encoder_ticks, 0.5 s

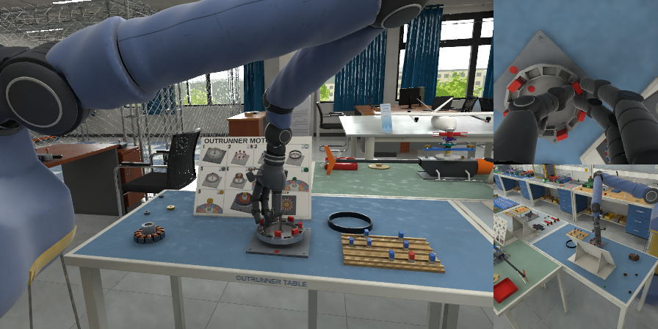R joints 21 106 -41 127 -58 7 89, 439 -592 52, 6 16 -99, 86 49 14, 1, tips 0 -13 176, 15 15 179, -15 7 175. Torso joints 656. Base. Camera -493 -601 441, 97 6 -23, 6 -100 -4
2284,3254,1580,3488,1388,2125,3056,1,0,-13,176,15,15,179,-15,7,175,656,0,0,2048

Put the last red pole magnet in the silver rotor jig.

2286,3257,1583,3489,1385,2130,3057,14,0,-19,177,15,18,178,-15,17,178,656,0,0,2048
